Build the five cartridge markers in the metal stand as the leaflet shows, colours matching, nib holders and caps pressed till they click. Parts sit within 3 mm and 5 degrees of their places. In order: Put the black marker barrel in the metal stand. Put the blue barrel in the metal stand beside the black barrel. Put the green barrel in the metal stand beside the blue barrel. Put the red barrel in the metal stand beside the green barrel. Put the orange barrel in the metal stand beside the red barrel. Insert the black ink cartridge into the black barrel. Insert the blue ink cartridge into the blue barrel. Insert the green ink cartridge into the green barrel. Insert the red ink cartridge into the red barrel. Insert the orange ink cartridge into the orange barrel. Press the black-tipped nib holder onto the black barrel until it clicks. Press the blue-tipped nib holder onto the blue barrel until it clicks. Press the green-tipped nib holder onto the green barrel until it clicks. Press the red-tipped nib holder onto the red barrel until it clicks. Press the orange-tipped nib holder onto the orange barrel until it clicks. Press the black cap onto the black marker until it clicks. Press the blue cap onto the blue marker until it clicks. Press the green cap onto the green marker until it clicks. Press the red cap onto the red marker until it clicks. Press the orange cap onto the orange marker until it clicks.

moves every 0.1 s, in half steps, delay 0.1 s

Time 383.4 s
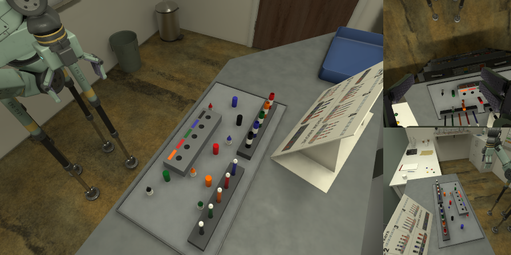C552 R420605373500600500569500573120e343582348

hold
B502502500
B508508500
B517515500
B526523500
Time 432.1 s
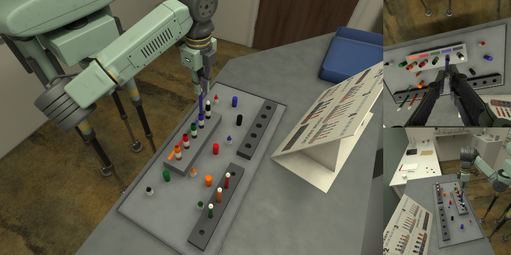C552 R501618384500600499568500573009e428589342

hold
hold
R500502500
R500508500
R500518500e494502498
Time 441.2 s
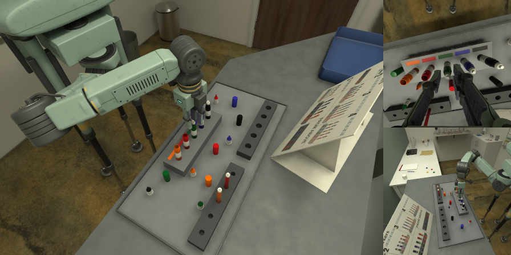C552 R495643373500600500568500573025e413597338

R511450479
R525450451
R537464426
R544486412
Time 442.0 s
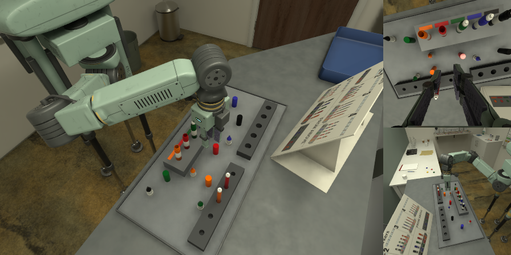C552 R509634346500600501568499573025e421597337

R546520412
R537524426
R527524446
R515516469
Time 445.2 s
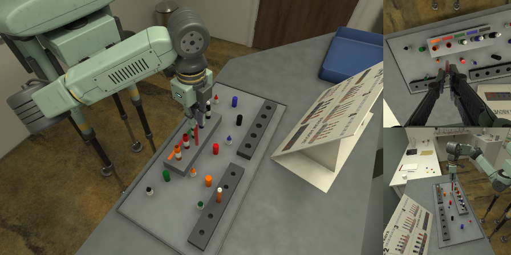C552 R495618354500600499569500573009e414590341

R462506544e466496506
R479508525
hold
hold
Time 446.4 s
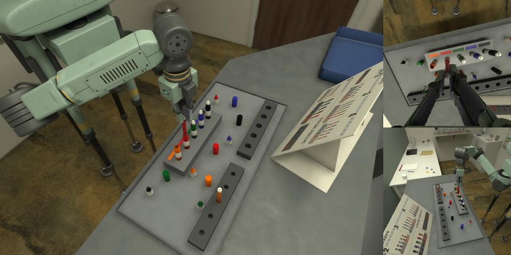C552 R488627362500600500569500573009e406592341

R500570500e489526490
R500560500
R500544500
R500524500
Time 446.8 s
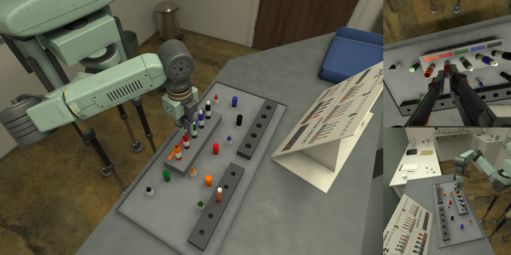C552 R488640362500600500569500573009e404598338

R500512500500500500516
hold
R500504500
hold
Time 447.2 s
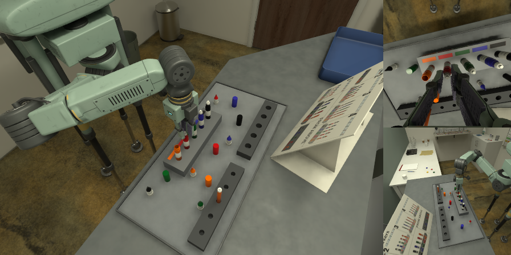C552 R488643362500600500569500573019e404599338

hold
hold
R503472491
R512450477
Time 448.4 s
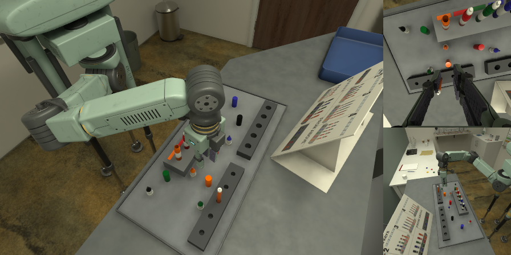C552 R504635331499600501569500573025e417599336

R538524424
R529524444
R516514472
R505506491
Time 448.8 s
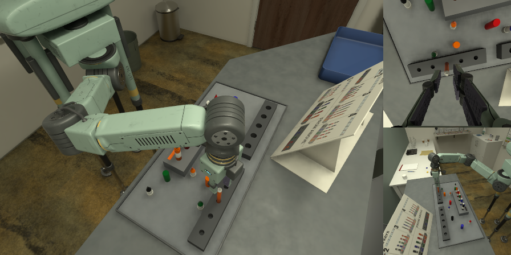C552 R512640317499600501569500573025e427603336

hold
R500500500
R500502500
R500512500
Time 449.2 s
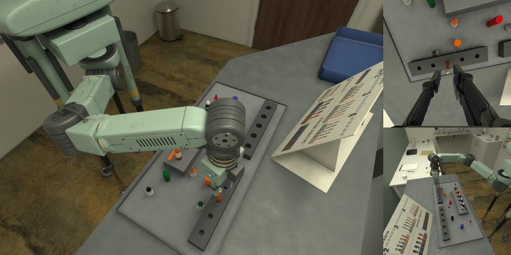C552 R512640316500600500569500573025e428603336

R500522500
R502524501
R502520501500500500475
R500512500
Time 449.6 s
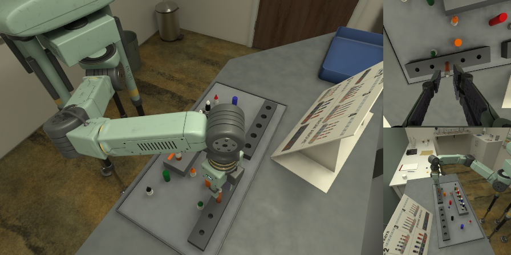C552 R512644317500600500569500573024e427605335

R498506499
R500502500
hold
hold
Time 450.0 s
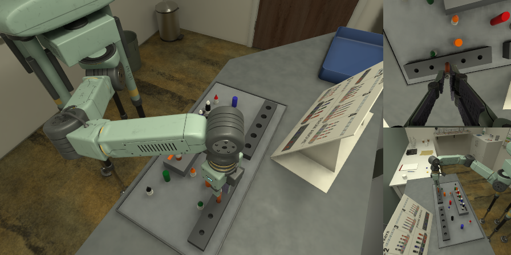C552 R512645317500600500569500573010e427606335

R500474500
R500444500
R497418501
R493410508
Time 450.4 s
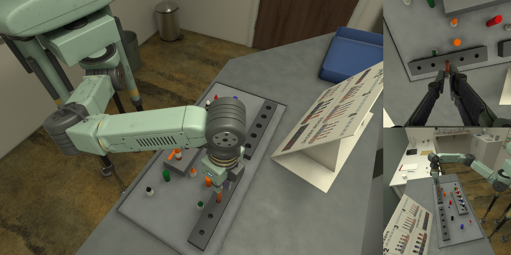C552 R512637316500600500569500573009e428603336

R478420528
R460438550
R445458564
R436476571
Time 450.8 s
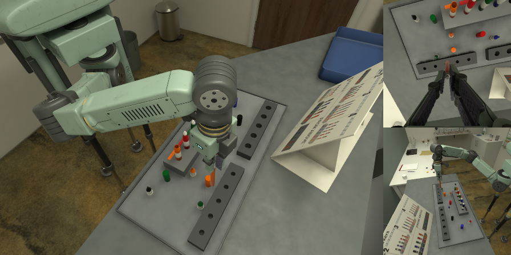C552 R506622324500600499569500573009e425595339

R435486575502500501500e428486507
R435486575
R437486576
R438488572
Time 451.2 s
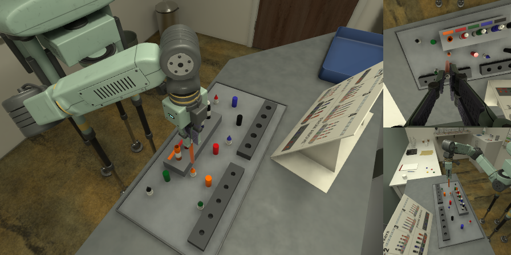C552 R492618340501600499569500573009e410592340

R447498563
R461506546
R479506525
hold
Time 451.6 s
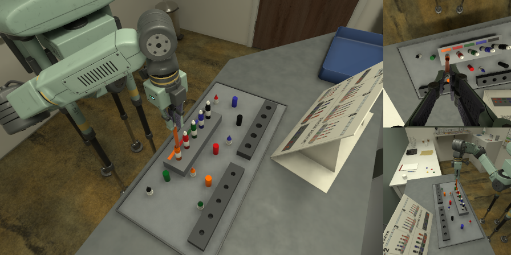C552 R482618351500600499569500573009e400591342

hold
hold
R500504500
R499510502e493498502
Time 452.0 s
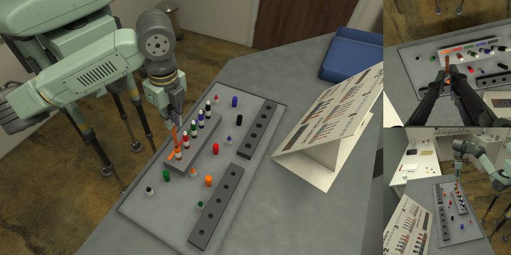C552 R482618352500600500569500573009e400591342

R499520502
R500528500
R501546498
R500564500
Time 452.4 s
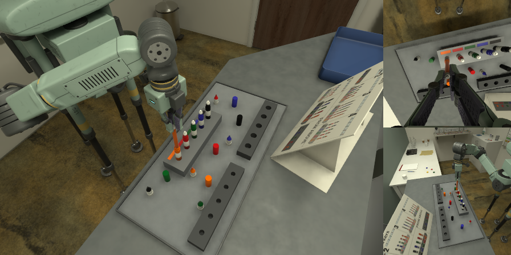C552 R482623352500600500569500573009e398592342

R500572500
R500570500
R500558500
R500544500e491516497
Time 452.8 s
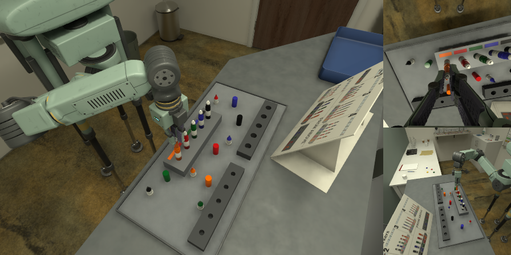C552 R482638352500600500569500573009e397600339

R500526500
R500512500500500500515
hold
R500502500
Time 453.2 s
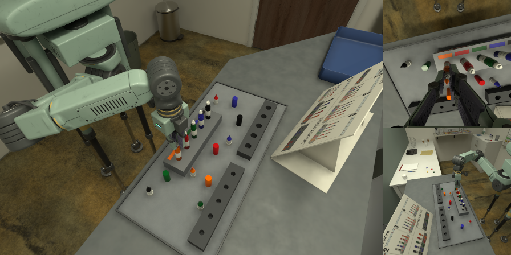C552 R482643352500600500569500573010e395602338

hold
hold
hold
hold
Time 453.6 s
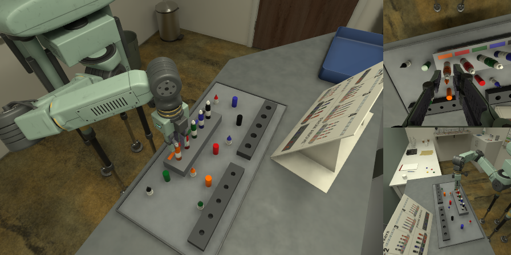C552 R482643352500600500569500573024e395602338

hold
R494474494
R486452485500500500505
R467464461
R448500440
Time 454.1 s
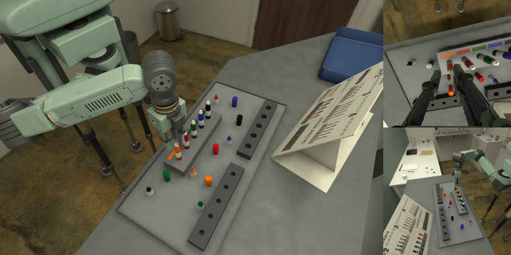C552 R480637350500600500569500573029e395601339

R441532430e434520516
R444550433e433508524
R447558438e441522518
R450562441e450538511
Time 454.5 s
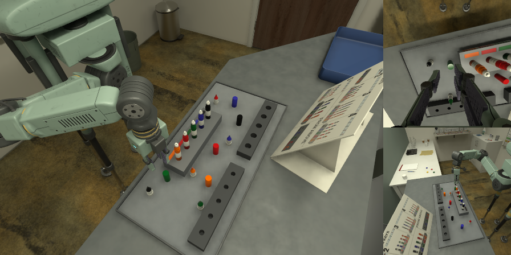C552 R468644335500600501569500573029e382604342

R458560450498500499500
R471548467
R486524485
R496508494
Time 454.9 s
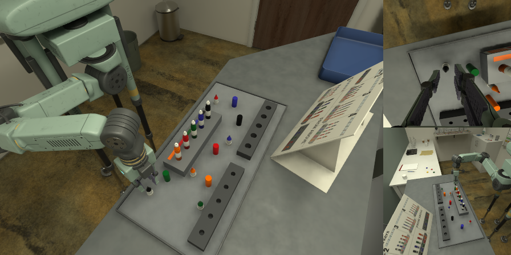C552 R460655326500600500569500573029e374612344

hold
hold
R500522500
R500544500
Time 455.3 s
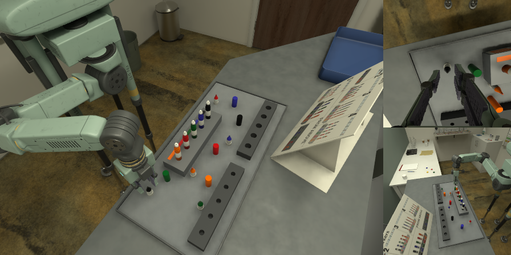C552 R460656326500600500569500573029e373612344

R500548500
R500538500500500500477
R500522500
R500510500
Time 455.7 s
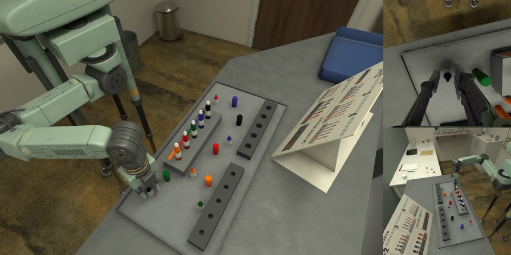C552 R460665326500600500569500573028e372617343

hold
hold
hold
hold
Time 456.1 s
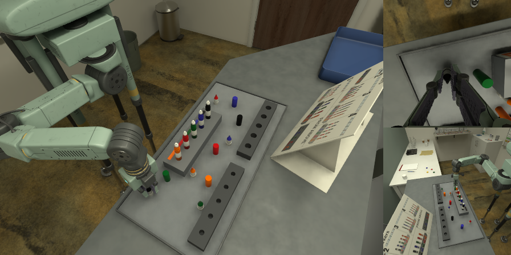C552 R460666326500600500569500573014e372618343

hold
R501470503
R503438505
R509414511
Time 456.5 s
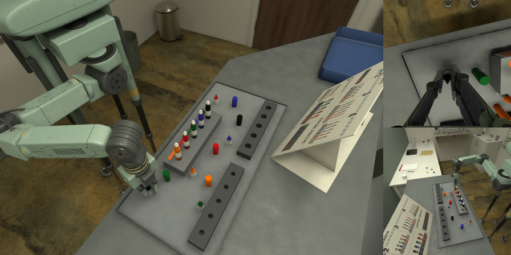C552 R460661326500600500569500573014e373617344

R515406520
R525406534
R534418549
R545436566e542448499
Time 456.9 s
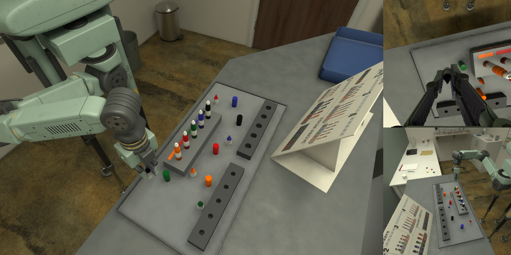C552 R464642332500600499569500573014e377607344

R554458577e547452499
R559476583e552458496
R560486585e557466494
R560494585e561468495
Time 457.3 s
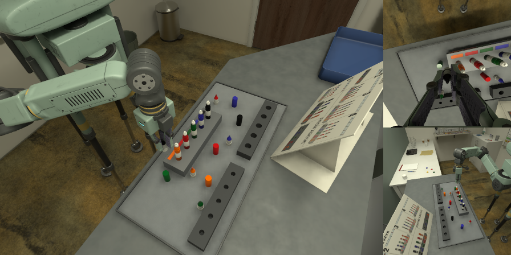C552 R476634348500600499569501573014e387596344

R562494586e571484488
R561494588e582496481
R560494585e585494486
R560494585e594500489
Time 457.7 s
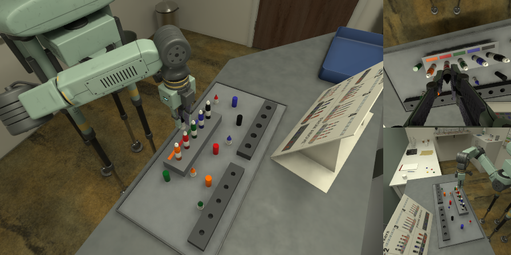C552 R488632367500600499569501573014e402591341

R561494588e599502495
R563496589e607510496
R560500585e601500506
R549510569
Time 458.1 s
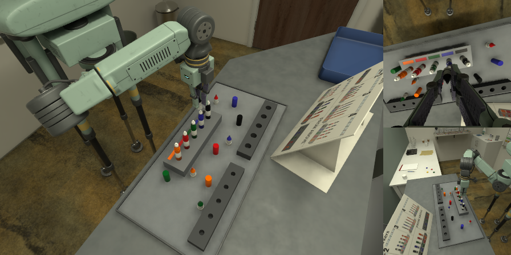C552 R502631386500600499569501573014e424591340

R534518549e557508506
R518516527e539524496
R506510506e518526491
R500504500e504516493
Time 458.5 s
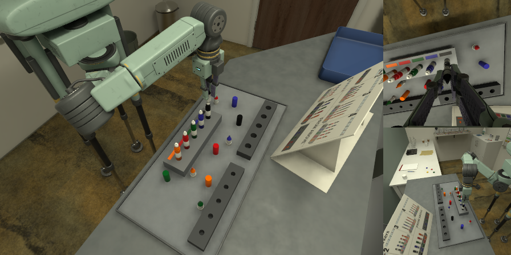C552 R508634395500600499569500573014e438593342

hold
hold
hold
R498506499
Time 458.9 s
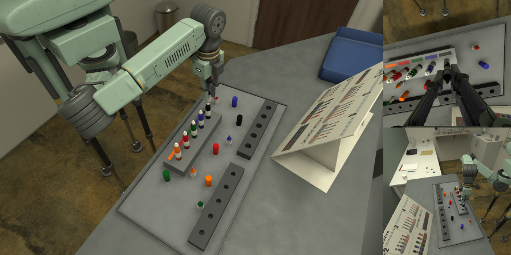C552 R508634395500600500569500573014e438595341

R498512499499500502500
R498518499
R500520500
R500520500
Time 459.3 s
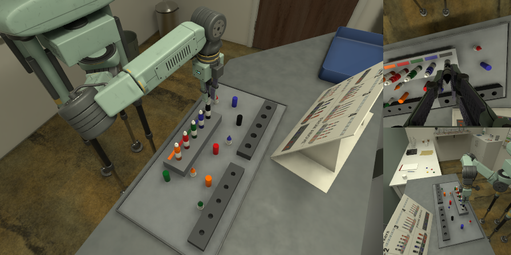C552 R507637395499600499569501573014e439595341

R500516500
R500514500
R500514500
R500510500
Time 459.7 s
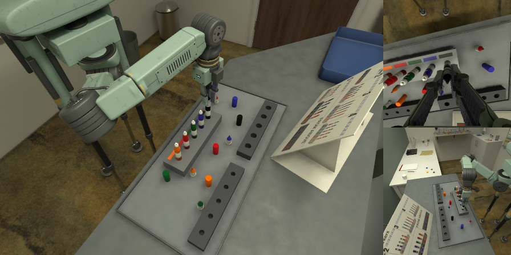C552 R508640395500600499569501573014e439597340

hold
hold
R500520500
R500530500
R500528500
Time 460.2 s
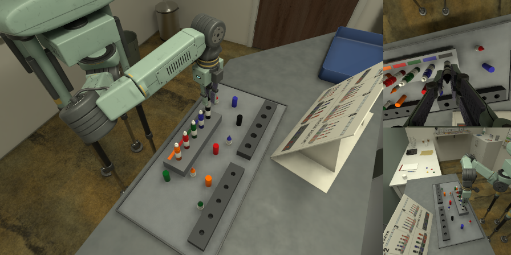C552 R508642395500600499569500573014e439598340

hold
R501510498
R501500498499500502515
R500498500
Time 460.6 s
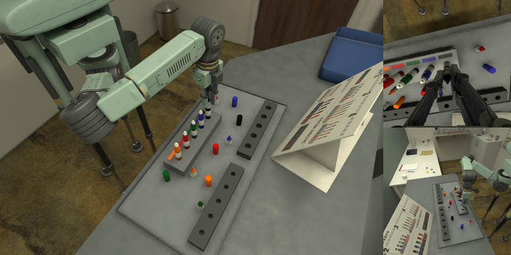C552 R508643395500600499569500573014e439598340

R500496500500500500500
hold
hold
hold
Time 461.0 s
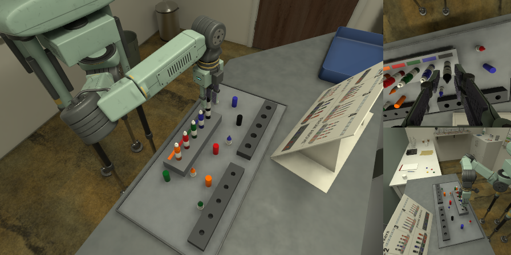C552 R508642395500600499569501573029e439598340

R500468500
R504442493
R520448471
R539480446
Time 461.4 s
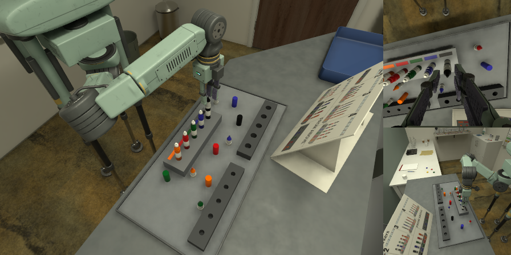C552 R508636394500600499569501573029e439596341

R548524434
R548560434
R547580436501500498500
R543580441e506540487
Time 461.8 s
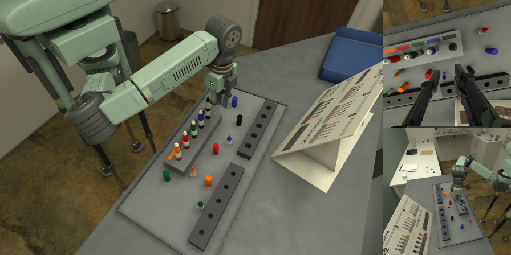C552 R517639382499600500569501573029e441600339

R535574453
R523558468
R512534483
hold
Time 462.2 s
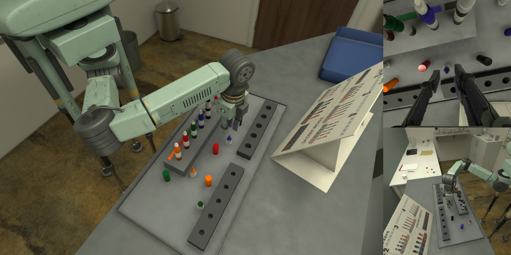C552 R524654371499600500569500573029e443608337

hold
hold
R500524500
R500544500
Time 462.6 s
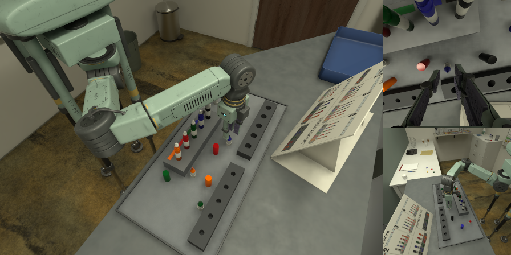C552 R525655371500600500569500573029e443609337

R500548500
R500538500500500500477
R500524500
R500510500
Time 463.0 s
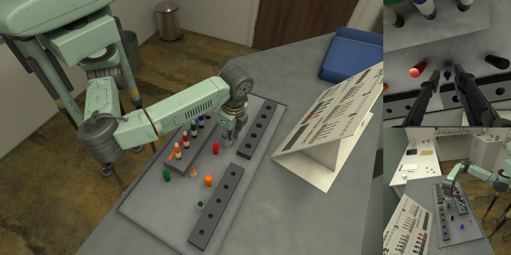C552 R525664371500600500569500573029e442613336

R500502500
hold
hold
hold
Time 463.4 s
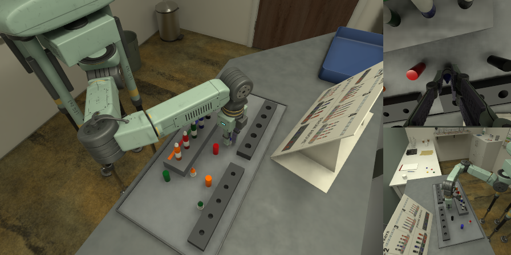C552 R525666371500600500569500573014e442614336

hold
R494472504
R487442508
R469422517
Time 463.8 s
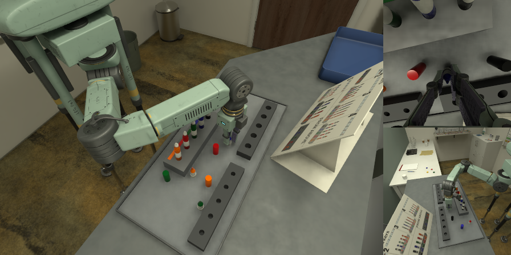C552 R524662371500600500569500573014e441611336

R456418525
R446416530
R443420532
R438420534
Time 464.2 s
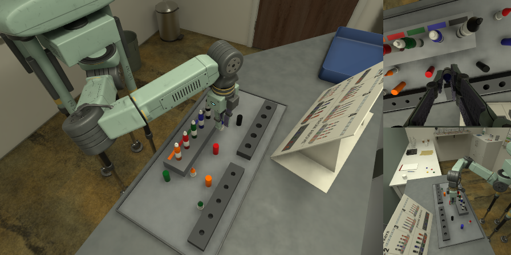C552 R516646376501600500569500573014e437604337

R438428534
R451462528
R461492521
R480510510
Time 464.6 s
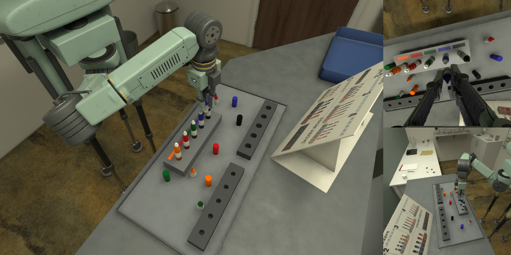C552 R504633382501600499569500573014e429597338

R495508503
R502504501
hold
hold
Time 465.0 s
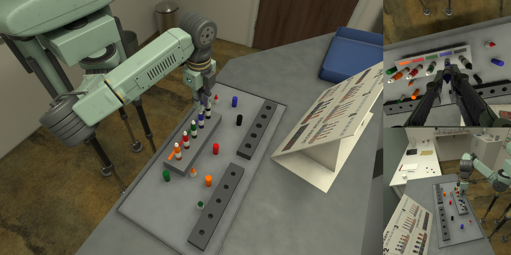C552 R501634384500600500569500573014e428598338

hold
R498506499
R498512499502500501500
R498518499
R500522500
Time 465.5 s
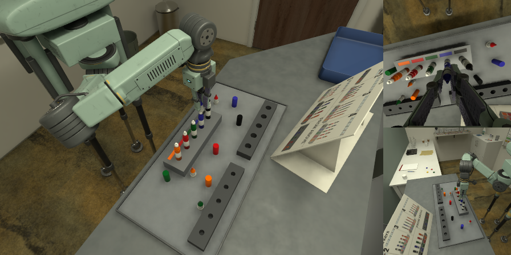C552 R501635384500600500569500573014e428599337

R500520500
R500516500
R500514500
R500514500
